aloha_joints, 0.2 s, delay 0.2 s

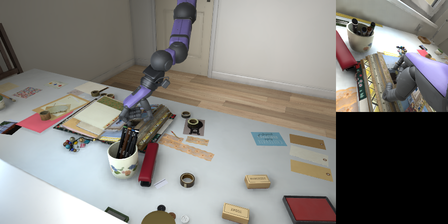R joints -18 52 26 37 -43 31, 714 101 45, 12 15 -98, 72 -69 -2, 22, tips 16 19 106, 16 77 106, 6 36 87, -9 32 78, -18 32 71. Torso joints 326. Base. Camera 1269 508 511, -76 -39 -52, -45 89 -1
[-0.306, 0.907, 0.445, 0.654, -0.756, 0.536, 0.24, 0.016, 0.019, 0.106, 0.016, 0.077, 0.106, 0.006, 0.036, 0.087, -0.009, 0.032, 0.078, -0.018, 0.032, 0.071, 0.326, 0.000, 0.000, 0.000]

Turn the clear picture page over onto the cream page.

[-0.301, 0.918, 0.408, 0.636, -0.734, 0.556, 0.24, 0.016, 0.019, 0.105, 0.016, 0.077, 0.106, 0.006, 0.036, 0.087, -0.009, 0.031, 0.078, -0.017, 0.032, 0.071, 0.326, 0.000, 0.000, 0.000]
